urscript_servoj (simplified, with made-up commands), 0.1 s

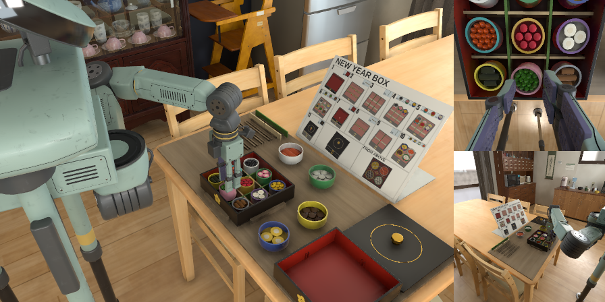R joints -95 101 76 140 72 91 -60, 500 115 806, 0 0 -100, 23 -97 0, 38. Torso joints 544. Base. Camera 241 -670 1523, 25 76 -60, 94 -34 -3
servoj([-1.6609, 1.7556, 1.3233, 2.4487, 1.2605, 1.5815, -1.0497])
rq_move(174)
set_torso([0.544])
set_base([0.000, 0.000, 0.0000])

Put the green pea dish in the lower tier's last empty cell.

servoj([-1.5836, 1.7816, 1.2858, 2.4276, 1.2133, 1.5922, -1.1145])
rq_move(201)
